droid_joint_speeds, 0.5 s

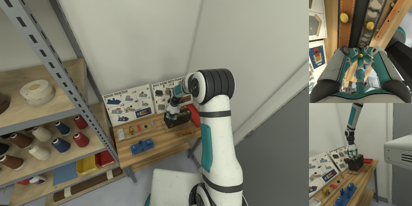R joints -13 42 100 0 38 -156, 594 126 169, 0 0 -100, -98 18 0, 14, tips 0 -15 147, 14 -5 146, 9 12 145, -9 12 146, -14 -4 146. Torso joints 829. Base. Camera 21 197 953, 66 8 -75, 12 -99 0

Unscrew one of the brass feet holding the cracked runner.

[0.00, 0.00, 0.00, 0.00, 0.00, 1.89, 0.86, 0.000, -0.009, 0.000, 0.008, -0.003, 0.000, 0.006, 0.006, 0.000, -0.005, 0.007, 0.000, -0.008, -0.004, 0.000, 0.000, 0.000, 0.000, 0.000]
